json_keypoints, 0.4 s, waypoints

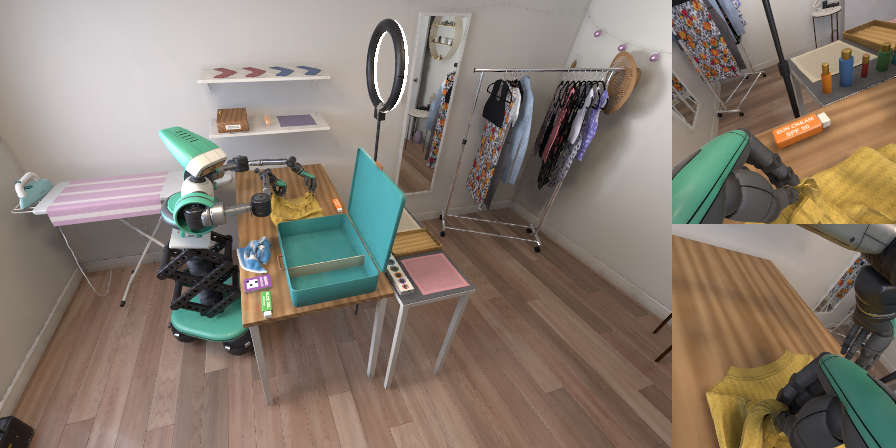R 481 238 894, -4 11 -99, 81 59 3, 0, tips 10 44 121, 20 53 125, 2 53 128, -13 47 121, -27 49 109. L 694 229 893, 1 -35 -94, -100 -1 -1, 0, tips 17 -41 125, 24 -54 127, 8 -51 126, -13 -47 121, -28 -49 109. Base. Camera 339 -1525 1895, 23 78 -58, 96 -27 2
{"right": {"points": [486.1, 225.3, 1012.9, 473.0, 232.3, 893.4, 489.1, 244.1, 894.0], "thumb": [10.1, 43.9, 120.9], "index": [20.3, 53.1, 124.8], "middle": [1.8, 52.7, 127.9], "ring": [-12.9, 47.0, 121.3], "little": [-27.4, 49.2, 109.2]}, "left": {"points": [693.3, 271.4, 1005.6, 684.2, 229.1, 893.2, 704.2, 229.2, 893.3], "thumb": [16.5, -41.1, 124.5], "index": [23.8, -53.7, 126.7], "middle": [7.9, -51.4, 126.4], "ring": [-12.7, -47.1, 121.3], "little": [-27.8, -49.3, 109.3]}, "base": [0.0, 0.0, 0.000]}

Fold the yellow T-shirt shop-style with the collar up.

{"right": {"points": [487.3, 239.5, 977.2, 472.7, 248.4, 858.0, 488.6, 260.6, 858.6], "thumb": [19.5, 73.8, 104.0], "index": [19.5, 33.1, 115.0], "middle": [5.7, 34.9, 117.9], "little": [-27.3, 49.1, 109.2]}, "left": {"points": [693.7, 292.1, 968.5, 685.5, 245.1, 857.9, 705.6, 245.6, 858.1], "thumb": [20.2, -80.8, 101.6], "index": [18.1, -26.9, 114.2], "middle": [5.5, -38.5, 118.5], "ring": [-12.6, -47.5, 122.0], "little": [-27.8, -49.9, 109.2]}, "base": [0.1, 0.0, 0.000]}
